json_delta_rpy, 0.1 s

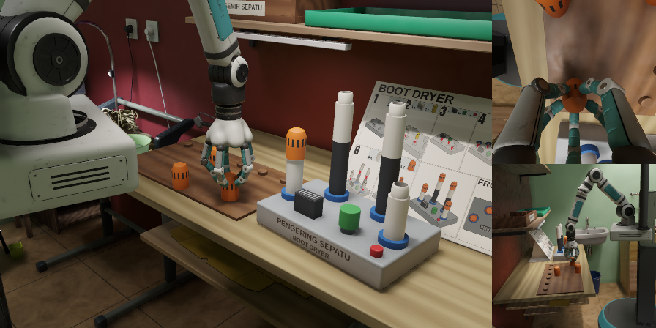R 461 182 825, 0 0 -100, 82 -57 0, 37, tips 0 -26 146, 26 -8 146, 16 22 146, -15 21 146, -24 -8 146. Base. Camera -1 -692 1254, 47 80 -37, 87 -50 1

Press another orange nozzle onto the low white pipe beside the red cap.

{"arm": {"grip": 0.13, "thumb": {"thumb_x": 0.0, "thumb_y": 3.6, "thumb_z": -3.2}, "index": {"index_x": -4.9, "index_y": 2.0, "index_z": -5.9}, "middle": {"middle_x": -3.6, "middle_y": -4.1, "middle_z": -5.3}, "ring": {"ring_x": 3.1, "ring_y": -4.4, "ring_z": -4.9}, "little": {"little_x": 5.1, "little_y": 1.2, "little_z": -4.3}}}
